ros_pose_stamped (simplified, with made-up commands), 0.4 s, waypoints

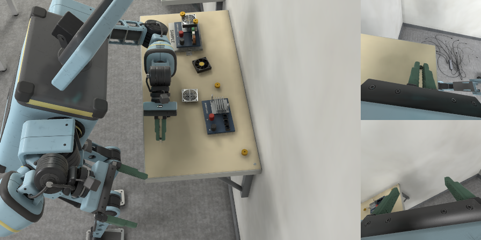R 289 -451 342, 85 -15 -51, -25 -96 -13, 110. L 345 -95 57, -7 -78 -63, -100 9 0, 9. Base. Camera 386 -881 1272, 2 57 -82, 100 -8 -3
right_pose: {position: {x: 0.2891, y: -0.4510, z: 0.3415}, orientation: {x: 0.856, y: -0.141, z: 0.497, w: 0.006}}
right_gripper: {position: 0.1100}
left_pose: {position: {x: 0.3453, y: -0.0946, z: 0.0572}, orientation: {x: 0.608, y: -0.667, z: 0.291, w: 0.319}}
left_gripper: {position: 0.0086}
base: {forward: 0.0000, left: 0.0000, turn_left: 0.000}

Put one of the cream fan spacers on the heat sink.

right_pose: {position: {x: 0.2891, y: -0.4511, z: 0.3416}, orientation: {x: 0.856, y: -0.141, z: 0.497, w: 0.006}}
left_pose: {position: {x: 0.3970, y: -0.0607, z: 0.0781}, orientation: {x: 0.751, y: -0.499, z: 0.359, w: 0.240}}
left_gripper: {position: 0.0000}
base: {forward: 0.0000, left: 0.0001, turn_left: 0.000}
